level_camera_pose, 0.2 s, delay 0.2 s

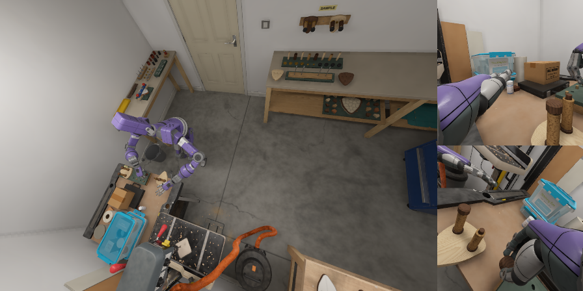R -1080 1418 342, 0 100 0, 8 0 -100, 22, tips 15 27 124, 24 64 126, 6 64 125, -10 42 57. L -876 1454 228, -65 76 9, 54 37 76, 30, tips 56 -104 74, 27 -144 97, 4 -153 102, -18 -145 97. Base. Camera 1553, -20 90 38, 98 21 0
R230854336500600500508500400022t500500500i500500500m500500500r500500500 L281864307435576509554537576030t500500500i500500500m500500500r500500500 B500500500

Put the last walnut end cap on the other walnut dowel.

R249852328500600500508500400007t501508498i500497499m500495498 L281864307435575509554537576030t501500500i500501500r500499500
